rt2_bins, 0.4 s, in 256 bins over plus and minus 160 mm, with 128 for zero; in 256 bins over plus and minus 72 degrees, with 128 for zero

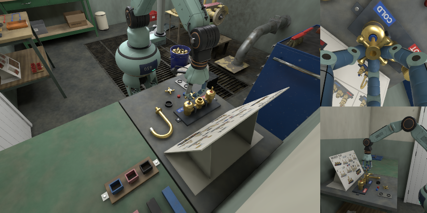R 585 -70 141, 0 0 -100, -26 97 0, 13, tips 0 -20 146, 15 10 146, -5 3 145. Base. Camera 919 -479 600, -57 39 -72, 57 82 0

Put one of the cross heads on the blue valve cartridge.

0 129 130 124 122 133 132 255 128 128 128 128 128 128 128 128 128 128 128 128
